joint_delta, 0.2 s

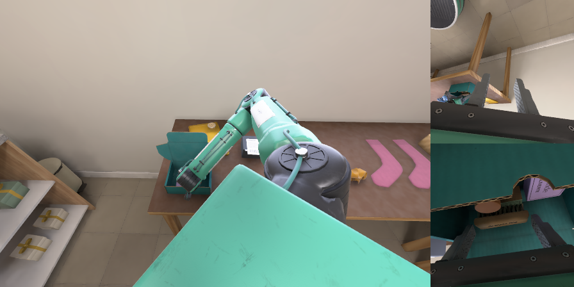R joints 66 54 -115 119 19 -93 138, 469 -375 61, 43 -56 -70, 80 61 0, 92. L joints 53 45 -41 73 93 -90 -71, 679 327 229, 1 -57 -82, 100 1 0, 40. Torso joints 748. Base. Head -52 46. Camera 105 -63 740, 42 -54 -72, -79 -62 0

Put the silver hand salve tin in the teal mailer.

R518531514552510472482500 L500500500501500500500500 B500500500
